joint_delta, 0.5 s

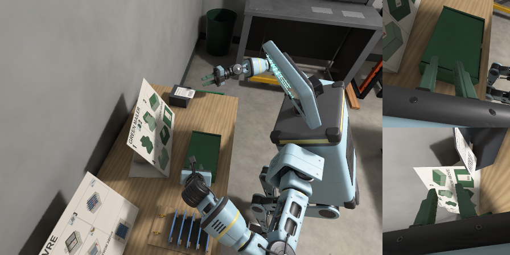R joints 116 57 -85 100 -51 10 52, 664 -169 995, 64 76 -13, -16 -3 -99, 30. L joints -48 87 96 107 -43 69 -56, 455 380 1011, 32 -75 -57, -92 -38 -2, 25. Torso joints 314. Base. Camera 269 843 1833, 27 -59 -76, -90 -44 2

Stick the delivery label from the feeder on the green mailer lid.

R413466549472504490438500 B500500500
